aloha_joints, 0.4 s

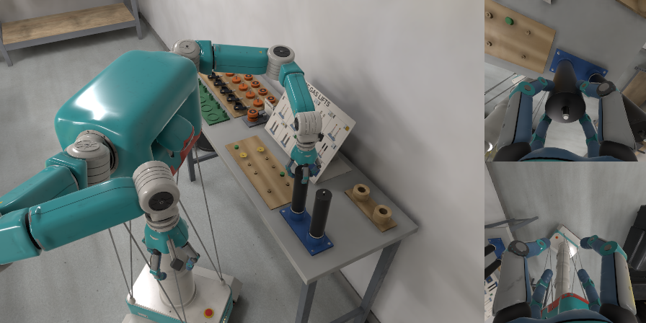R joints 86 106 -66 126 -65 95 46, 309 -402 437, 0 0 -100, -100 8 0, 62, tips 0 -38 123, 38 0 123, 0 38 123, -38 0 123. L joints 77 42 -78 90 -96 80 86, 485 154 217, 1 0 -100, 93 37 1, 45, tips 0 30 123, 30 0 122, 0 -28 123, -28 0 122. Torso joints 584. Base. Camera 592 -782 1120, -24 70 -67, 95 31 -1
[1.335, 0.725, -1.362, 1.574, -1.667, 1.404, 1.496, 0.36, 0.000, 0.030, 0.123, 0.030, 0.000, 0.122, 0.000, -0.028, 0.123, -0.028, 0.000, 0.122, 1.503, 1.848, -1.154, 2.202, -1.132, 1.652, 0.811, 0.50, 0.000, -0.038, 0.123, 0.038, 0.000, 0.123, 0.000, 0.038, 0.123, -0.038, 0.000, 0.123, 0.584, 0.000, 0.000, 0.000]

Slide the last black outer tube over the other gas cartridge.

[1.335, 0.726, -1.363, 1.573, -1.667, 1.404, 1.494, 0.44, 0.000, 0.037, 0.124, 0.037, 0.000, 0.123, 0.000, -0.037, 0.123, -0.036, 0.000, 0.123, 1.503, 1.848, -1.154, 2.202, -1.132, 1.652, 0.811, 0.49, 0.000, -0.038, 0.123, 0.039, 0.000, 0.123, 0.000, 0.039, 0.123, -0.038, 0.000, 0.123, 0.584, 0.000, 0.000, 0.000]
